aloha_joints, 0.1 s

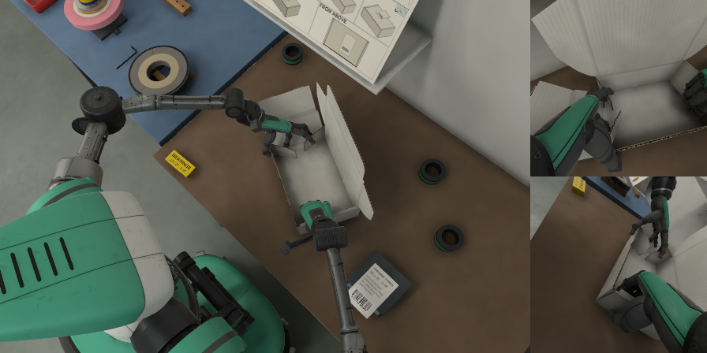R joints 61 55 -66 114 73 -57 -10, 458 -107 24, -1 -5 -100, 46 88 -5, 19, tips 16 31 123, 21 65 125, 4 65 125, -12 67 121, -28 62 109. L joints 85 48 -89 91 96 -44 27, 552 89 55, -30 -41 -86, -92 36 15, 96, tips -4 -7 118, 31 -133 106, 4 -131 107, -11 -54 122, -31 -125 83. Torso joints 221. Base. Camera 235 -327 1183, 19 33 -92, 71 -70 -11
[1.477, 0.845, -1.546, 1.589, 1.669, -0.771, 0.464, 1.00, -0.004, -0.007, 0.118, 0.031, -0.133, 0.106, 0.004, -0.131, 0.107, -0.011, -0.054, 0.122, -0.031, -0.125, 0.083, 1.065, 0.966, -1.157, 1.983, 1.277, -0.989, -0.181, 0.20, 0.016, 0.031, 0.123, 0.021, 0.065, 0.125, 0.004, 0.065, 0.125, -0.012, 0.067, 0.121, -0.028, 0.062, 0.109, 0.221, 0.000, 0.000, 0.000]

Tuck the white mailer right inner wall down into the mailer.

[1.476, 0.830, -1.548, 1.568, 1.683, -0.792, 0.457, 1.00, -0.004, -0.010, 0.118, 0.026, -0.132, 0.107, 0.006, -0.129, 0.108, -0.011, -0.054, 0.121, -0.031, -0.125, 0.084, 1.048, 0.984, -1.151, 1.987, 1.282, -0.956, -0.188, 0.02, 0.017, 0.045, 0.119, 0.020, 0.056, 0.123, 0.004, 0.057, 0.123, -0.012, 0.065, 0.121, -0.028, 0.062, 0.109, 0.221, 0.000, 0.000, 0.000]
